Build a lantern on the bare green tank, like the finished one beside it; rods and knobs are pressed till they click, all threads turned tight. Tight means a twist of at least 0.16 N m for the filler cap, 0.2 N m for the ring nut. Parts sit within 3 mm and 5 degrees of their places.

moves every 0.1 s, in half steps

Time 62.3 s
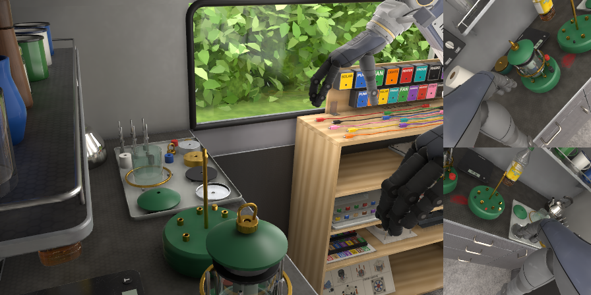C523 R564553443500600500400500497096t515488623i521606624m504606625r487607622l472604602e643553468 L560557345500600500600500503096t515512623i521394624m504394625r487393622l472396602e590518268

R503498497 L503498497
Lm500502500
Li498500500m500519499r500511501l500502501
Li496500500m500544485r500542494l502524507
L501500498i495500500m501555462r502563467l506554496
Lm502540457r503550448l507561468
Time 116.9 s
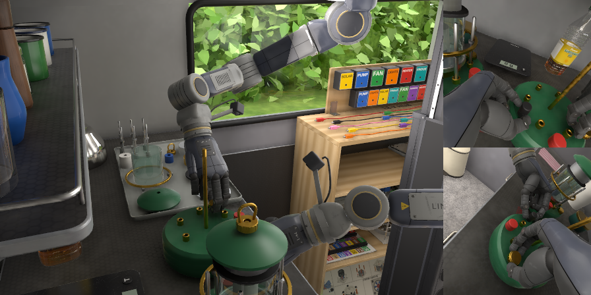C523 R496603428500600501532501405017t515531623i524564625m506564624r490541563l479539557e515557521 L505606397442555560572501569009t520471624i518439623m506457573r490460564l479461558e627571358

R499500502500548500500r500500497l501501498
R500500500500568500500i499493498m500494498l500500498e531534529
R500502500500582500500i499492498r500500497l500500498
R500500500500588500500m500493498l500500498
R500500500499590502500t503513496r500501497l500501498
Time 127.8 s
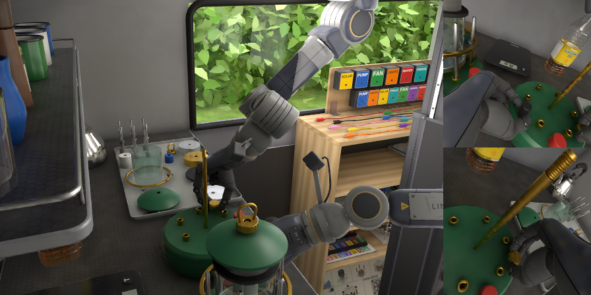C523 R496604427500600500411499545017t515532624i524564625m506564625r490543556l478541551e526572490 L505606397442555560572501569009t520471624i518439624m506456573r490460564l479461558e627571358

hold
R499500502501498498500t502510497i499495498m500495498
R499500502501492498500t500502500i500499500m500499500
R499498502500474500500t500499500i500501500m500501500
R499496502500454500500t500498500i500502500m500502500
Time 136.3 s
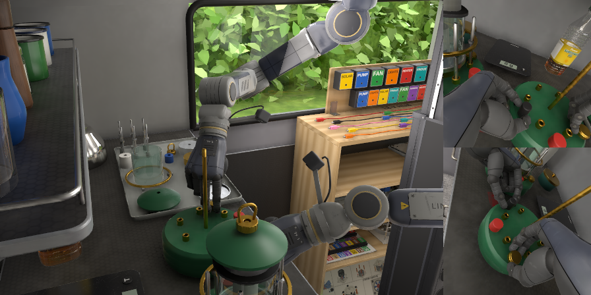C523 R496604428500600501471501404017t514532624i524564625m506564625r491541559l479540554e521563527 L505606397442555560572501569009t520471624i518439624m506456573r490460564l479461558e627571358

R500502500500590500500
R500502500502594501500t503513496r499501498l500501498
R498502499502600501500t503512496i499494498m500494498r499501498
R496504500502604501500t505510497i499495499m500494498
R497506501502606501500t505509498i499497499m499495498r500501499l500501499e499516411
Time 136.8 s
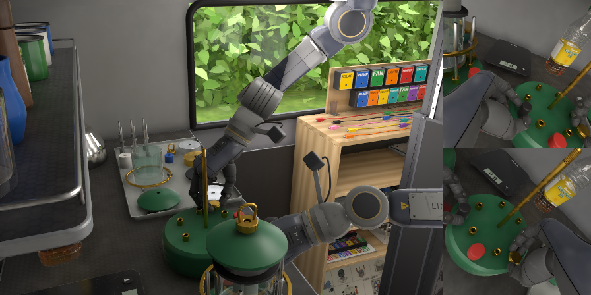C523 R497604427500600500410500456017t514532624i524563625m506565625r490542556l478541552e526573515 L505606397442555560572501569009t520471624i518439624m506456573r490460564l479461558e627571358

R497502501500604500500
R498502499500602500500i499495498e498496400
R500502500503588499500t501511497
R500502500503566499500t501512496
R499502502502538501500t501513496i499493498m500494498
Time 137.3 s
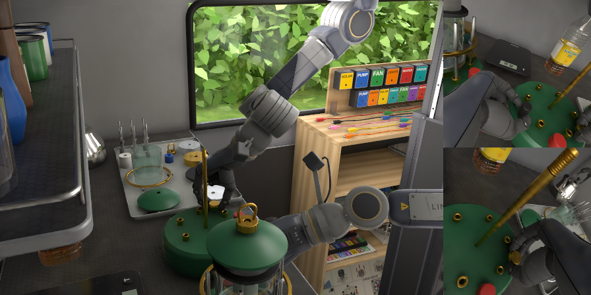C523 R497604427500600501410500543017t516532624i524564625m506565625r490543556l478542551e526572492 L505606397442555560572501569009t520471624i518439624m506456573r490460564l479461558e627571358

R499500502500514500500t502514495m500493497
Ri498492498
R499502502500500500500
hold
Rt501512496i499493498m500494498
R499500502500498500500t500505499i500497499m500498499
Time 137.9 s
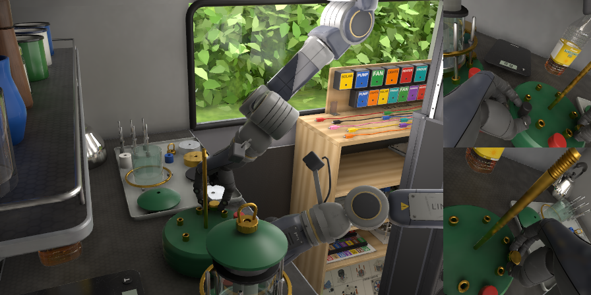C523 R496604427500600500411499546017t516532624i523564625m506564625r490543556l478542551e527572490 L505606397442555560572501569009t520471624i518439624m506456573r490460564l479461558e627571358

R499500502500494500500t500499500i500501500m500501500
R499498502500478500500t500498500i500502500m500502500
R499496502500458500500t500498500i500503500m500502500e492500541
R499498502501432498500
R498500504501410498500i500501500m500501500
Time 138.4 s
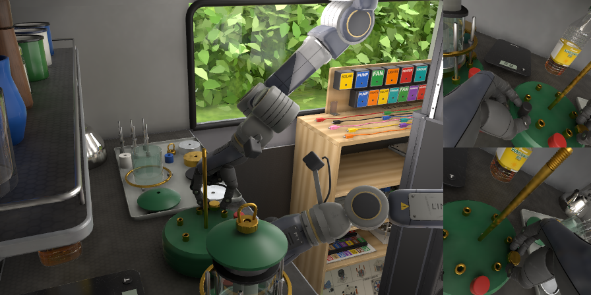C523 R496603427500600501403499522022t516529624i524566625m506567625r490543556l478542551e525572499 L505606397442555560572501569009t520471624i518439624m506456573r490460564l479461558e627571358

R498500504498400499500m500499500e501502599
R499500502498396499500
R499500502501396498500e498480587
R499500502501396498500t500499500m500501500r500500501l500500501
R497500501498400499500l500499501
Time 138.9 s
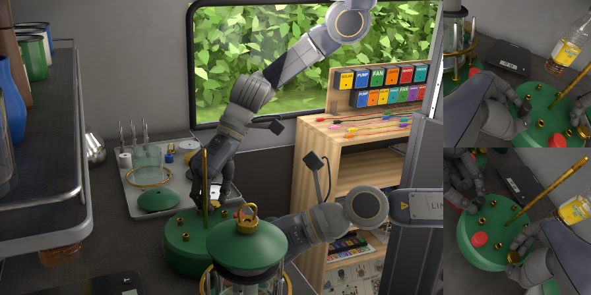C523 R496603428500600502434501425022t516529624i524567625m505564624r490543556l478542551e524569523 L505606397442555560572501569009t520471624i518439624m506456573r490460564l479461558e627571358

R498502499499406497500r500499501
R498504499501410498500
R497504501498410499500
R497502501498414499500r500500502l501500501
R498500499498426499500t500499500r500499502l501499502
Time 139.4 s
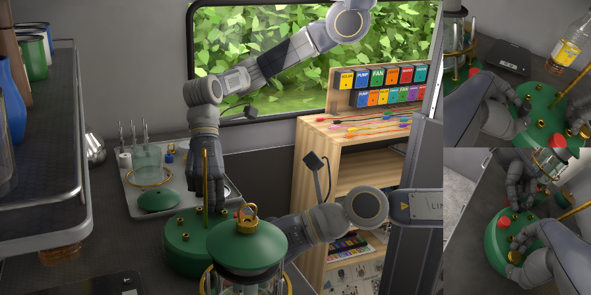C523 R496604428499600501514501401024t516528624i524567625m506567625r490542557l478541552e518560524 L505606397442555560572501569009t520471624i518439624m506456573r490460564l479461558e627571358

R501500498498444499500e478480466
R503500499500470500500r500500502l500500502
Ri500501500r500500502l500500501
Rl500500501
hold
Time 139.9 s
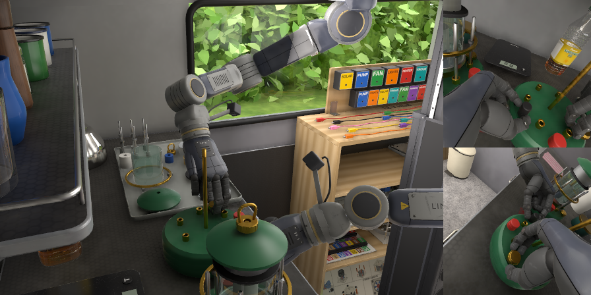C523 R496604428500600500539501408025t516527624i523567625m506567625r490541561l478540555e515557519 L505606397442555560572501569009t520471624i518439624m506456573r490460564l479461558e627571358

Rt499503500i500497500m501496500r500499505l501499505
R500502500500502500500t500503500i500499500m501499500l501499504
R500502500500506500500t500508498i500496499m500497499r500500501l501500501
R499502502500506500500t501513496i499494498m499495498r500500497l500500497
R499500502500512500500t501514496i499494498m499494498
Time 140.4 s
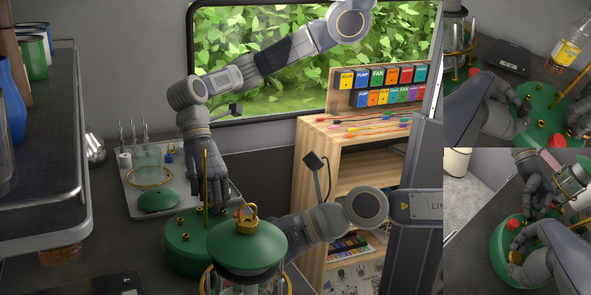C523 R496604428500600500535501406018t515531623i524565625m506565624r490540563l479540557e515557520 L505606397442555560572501569009t520471624i518439624m506456573r490460564l479461558e627571358

R500500500500532500500i499493498m500493497r500500497l501500498
R500502500500554500500m500493498r500500497l501501498
R500500500500574500500t502513496i499493498l501501498e532536526
R502500501500586500500r500500497l500500498
R500502500500592500500l500500498
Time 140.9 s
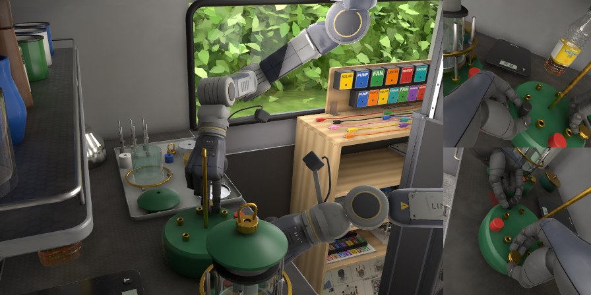C523 R496604428500600501473501404017t515532623i524564625m506564625r491540559l479540553e522564526 L505606397442555560572501569009t520471624i518439624m506456573r490460564l479461558e627571358

R501502498500594500500
R501500498500596500500r499501499l500501498
R498502499502600501500
R495504502502604501500
R493506506502606501500i500497500r500501499l500501499e501516412 Lt495501500i497496502
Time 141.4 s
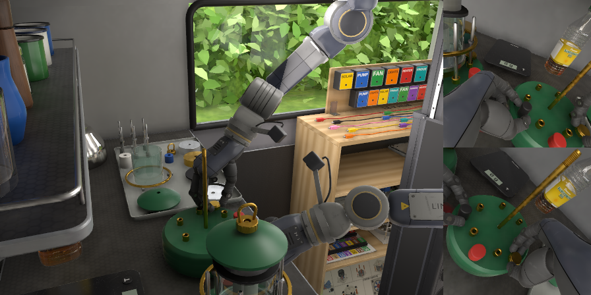C523 R497604427500600499406500465016t516532623i523562624m506566625r490541557l478541551e528574515 L505606397442555560572501569009t520471624i518439624m506456573r490460564l479461558e627571359

R497506503503606499500m500491496e491500404
R497504503503604499500e488484402
R498504504503588499500t499512497i499496499r500502499
R498504504502568501500
R500504504503540499500
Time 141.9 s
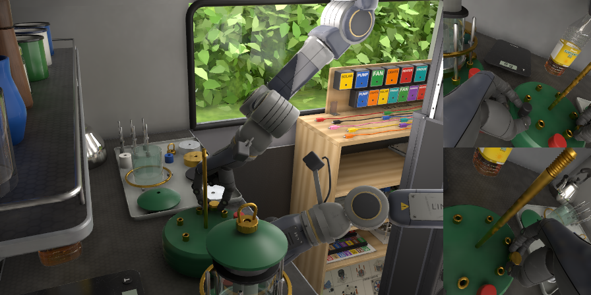C523 R496604427499600500410499543016t517532624i524562625m507565625r490543556l478542550e527573492 L505605397442555560572501569009t519472624i517440624m506456573r490460564l479461558e627571359

hold
R500504504501502498500
Rt498513496
R499500502500500500500
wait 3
R499500502500500500500
hold
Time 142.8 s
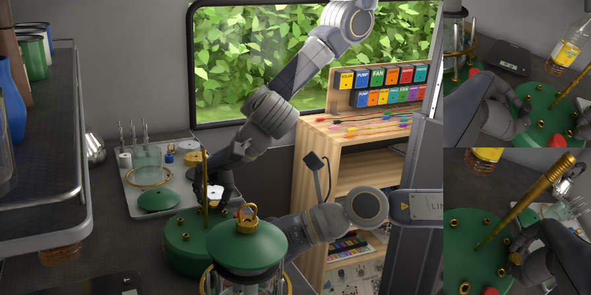C523 R496603427498600499411499546016t516532624i524562625m507565625r490543556l478542550e527572490 L505605397442555560572501569009t519472624i517440624m506456573r490460564l479461558e627571359

hold
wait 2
R501502503501496498500t499507498i500498499m500495498
R502504505503490497500t500501500i500499500m500499500
R502502505503474499500t500499500i500501500m500501500
R500498504501454498500t499497500i500503500m500503500
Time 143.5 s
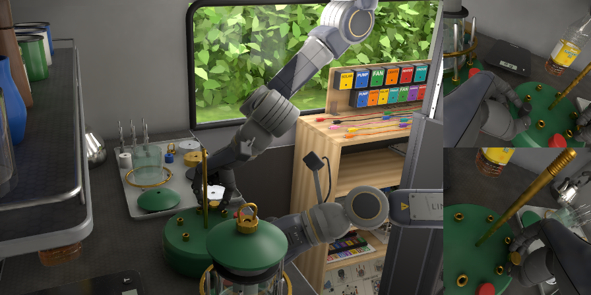C523 R496604427499600501407499537018t518531624i524563625m507566625r490543556l478542550e527573492 L505605397442555560572501569009t519472624i517440624m506456573r490460564l479461558e627571359

R500498504501426498500e496508571
R500500504501404498500m500501500
R501502503499396497500m500499500e502502600
R499500502498396499500
R499500502498396499500e497480584
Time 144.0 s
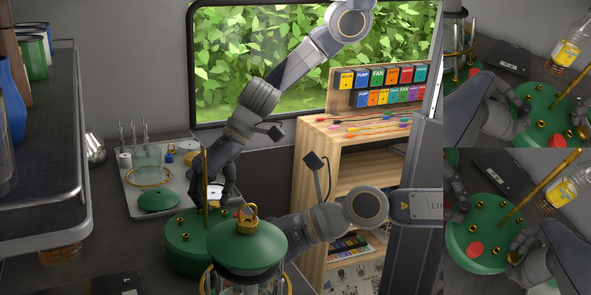C523 R496603428500600501417501445022t516529624i524566625m507566624r490543556l478542550e527573515 L505605397442555560572502569009t519472624i517440624m506456573r490460564l479461558e627571359

R500500500498396499500
R500502500499402497500i499498500 Lt496499500i498496501
R498504499501408498500m500503501
R498502499500408500500
R497502501498410499500
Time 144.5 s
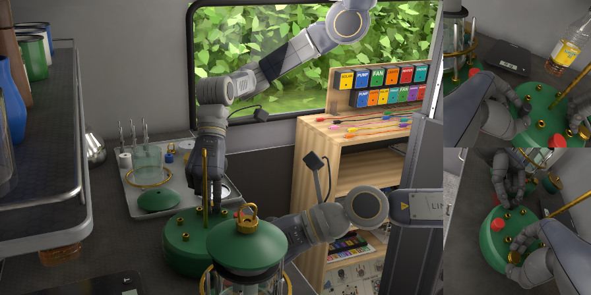C523 R496604428499600502485501401023t516529624i523565625m507567625r490543556l478542550e521563526 L505605397442555560572501569009t519472624i517440624m506456573r490460564l479461558e627571358

R497502501499416497500m500499500
R500502500501428498500m500499500
R500500500498450499500i500498499
R500500500498476499500
hold
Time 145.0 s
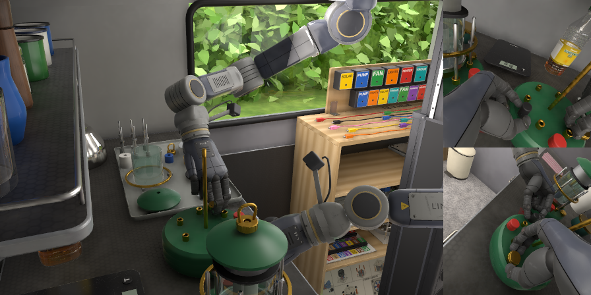C523 R496604428500600500539500408022t516529624i523565624m506567625r490543556l478542550e516559519 L505605397442555560572501569009t519472624i517439624m506456573r490460564l479461558e627571358

hold
R499502502500504500500t499501501i500502501m500497501r500497510l501497508
Rt499502500i500501501m500498500l501497509e498494505
R500500500502504501500t500509498i500497500m500496498r500499506l500499505
R500502500502510501500t501514495i499494498m499494496r500501498l500501498
